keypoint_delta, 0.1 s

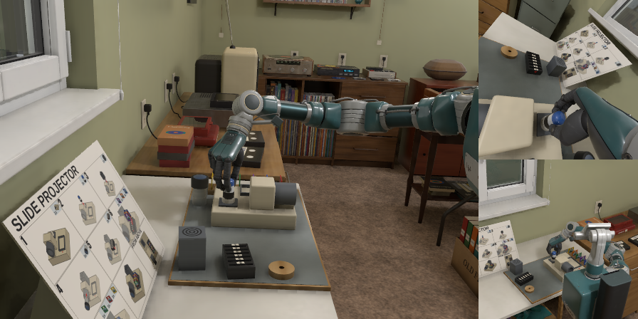R -7 444 1164, 0 100 -1, -51 -1 -86, 19, tips 15 29 124, 24 63 125, 7 64 125, -10 43 56, -22 41 51. Camera 555, 1 31 95, 100 -4 0

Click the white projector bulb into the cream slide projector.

R501510500492500487507501513t505532486i497484494m499484493r500499500l500500500
